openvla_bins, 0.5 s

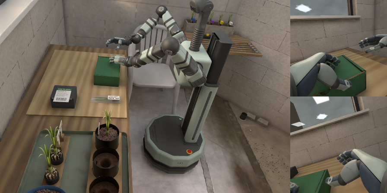R -232 -352 1636, -48 72 -51, -86 -50 11, 60, tips 12 3 104, 17 76 105, 3 76 105, -10 76 102. L -186 -236 1558, -31 7 95, 92 29 28, 61, tips 13 -3 104, 18 -76 105, 4 -76 106, -11 -74 103. Base. Camera 903, 13 -77 -62

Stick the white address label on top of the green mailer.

128 128 128 128 128 128 190 128 128 128 128 128 128 128 128 128 128 128 128 145 92 100 128 128 128 206 128 128 128 128 128 128 128 128 128 129 125 128 128 128 128
